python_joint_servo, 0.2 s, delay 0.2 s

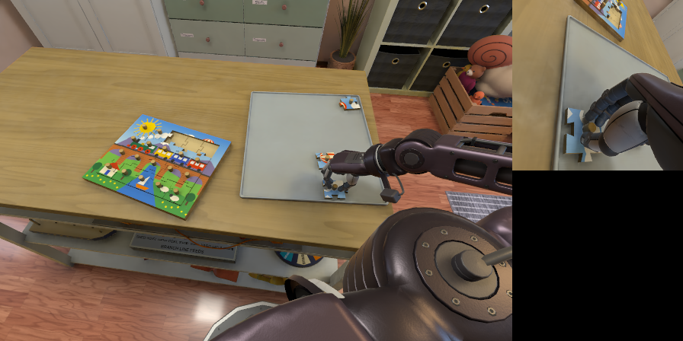R joints 88 119 -119 127 84 -30 -20, 260 -374 30, 0 0 -100, 92 39 0, 13, tips 13 26 105, 20 51 106, 5 53 105, -8 33 55, -18 33 50. Torso joints 624. Base. Head -34 55. Camera 109 -44 534, 47 -32 -82, -57 -82 0
arm.servo_j([1.533, 2.073, -2.073, 2.220, 1.471, -0.515, -0.350])
arm.gripper.move(0.013)
arm.move_thumb(0.013, 0.026, 0.105)
arm.move_index(0.020, 0.051, 0.106)
arm.move_middle(0.005, 0.053, 0.105)
arm.move_ring(-0.008, 0.033, 0.055)
arm.move_little(-0.018, 0.033, 0.050)
torso.move(0.624)
base.move(0.000, 0.000, 0.000)
head.move(-0.602, 0.958)

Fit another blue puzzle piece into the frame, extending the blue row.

arm.servo_j([1.533, 2.064, -2.089, 2.211, 1.464, -0.499, -0.350])
arm.gripper.move(0.000)
arm.move_thumb(0.014, 0.034, 0.103)
arm.move_index(0.019, 0.043, 0.105)
arm.move_middle(0.005, 0.047, 0.104)
arm.move_ring(-0.008, 0.034, 0.053)
arm.move_little(-0.018, 0.032, 0.049)
